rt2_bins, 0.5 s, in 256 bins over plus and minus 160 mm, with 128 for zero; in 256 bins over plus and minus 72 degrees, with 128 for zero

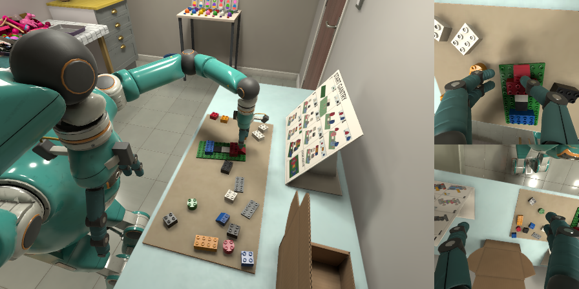R 311 -231 1118, 0 0 -100, 0 100 0, 126, tips 0 -75 146, 12 74 147, -12 74 147. L 564 247 860, 2 11 -99, -18 -98 -11, 43, tips 0 33 148, 12 -28 146, -12 -28 147. Base. Camera 475 -450 1454, -1 74 -67, 100 3 2

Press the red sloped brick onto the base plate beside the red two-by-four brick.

0 128 128 128 128 128 128 0 128 128 128 128 128 128 128 128 128 128 128 135 128 128 128 116 128 137 126 128 118 128 128 118 128 128 128 128
